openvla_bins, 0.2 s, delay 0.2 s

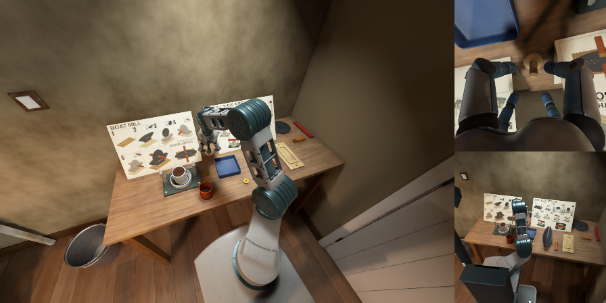R -104 -44 903, -4 35 93, -77 -61 20, 78, tips 0 -48 157, 48 0 157, 0 49 158, -48 0 158. Base. Camera 716, 0 -70 -72

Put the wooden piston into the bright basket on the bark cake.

128 128 128 128 128 128 111 128 132 129 123 128 128 128 122 128 133 128 128 128 128 128
